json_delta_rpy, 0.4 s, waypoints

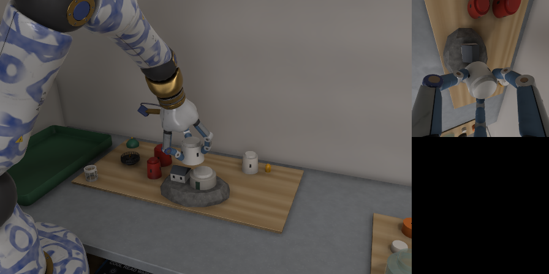R 504 -150 135, 36 -8 -93, 81 -47 35, 50, tips 0 -33 146, 29 17 146, -29 17 146. Base. Camera -252 -512 571, 83 35 -44, 38 -92 -2

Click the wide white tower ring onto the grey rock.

{"arm": {"position": {"x": 5.9, "y": -33.6, "z": -14.6}, "rotation": {"roll": 0.1, "pitch": 2.2, "yaw": -1.7}, "grip": 0.25, "thumb": {"thumb_x": 0.0, "thumb_y": 20.1, "thumb_z": -7.4}, "index": {"index_x": -25.5, "index_y": -15.0, "index_z": -12.1}, "middle": {"middle_x": 26.0, "middle_y": -15.1, "middle_z": -12.3}}, "base": {"forward": 0.0, "left": -0.1, "turn_left": 0.0}}
